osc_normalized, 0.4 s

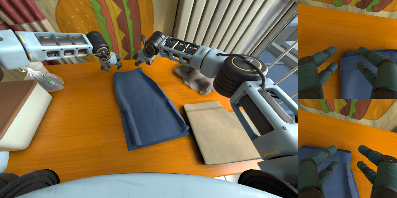R 688 43 93, 55 31 -78, 43 -90 -6, 40, tips 19 -28 131, 19 29 131, -19 28 131, -19 -28 131. L 652 211 85, 50 6 -86, 22 -97 6, 40, tips 19 28 131, 19 -28 131, -19 -28 131, -19 28 131. Base. Head 0 55. Camera 127 1 505, 57 0 -82, 0 -100 0

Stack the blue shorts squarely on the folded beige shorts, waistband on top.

[0.015, 0.015, -0.016, 0.008, -0.009, -0.019, 0.28, 0.000, 0.000, 0.000, 0.000, 0.000, 0.000, 0.000, 0.000, 0.000, 0.000, 0.000, 0.000, -0.001, 0.009, -0.003, 0.000, 0.001, 0.007, 0.29, 0.000, 0.000, 0.000, 0.000, 0.000, 0.000, 0.000, 0.000, 0.000, 0.000, 0.000, 0.000, 0.000, 0.000, 0.000, 0.000, 0.000]
